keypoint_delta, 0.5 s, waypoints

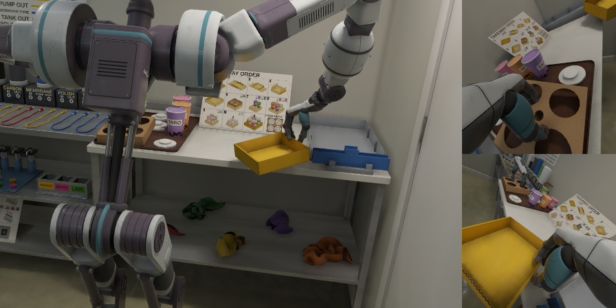R 282 531 1618, -1 100 0, -65 0 76, 27, tips 22 35 153, 30 81 155, 6 83 155. L -405 584 1822, -1 100 1, -79 0 -62, 52, tips 21 -22 153, 30 -94 155, 6 -94 154. Base. Camera 1452, 2 35 93, 100 -6 0

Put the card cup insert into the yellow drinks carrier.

R500500500490500510509500488t505506500i497492498m503498500 L566462410510501501498499502t500500500i500500500m500500500 B500500500
